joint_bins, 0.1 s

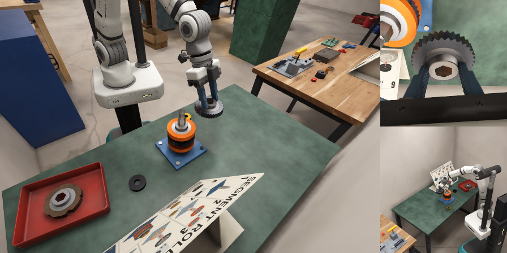R joints -28 15 109 -1 35 3, 548 261 207, 33 17 -93, -44 90 0, 46. Torso joints 441. Camera 955 -1 569, -63 30 -71, 38 92 5

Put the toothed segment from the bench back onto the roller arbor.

135 122 128 130 134 124 83 128
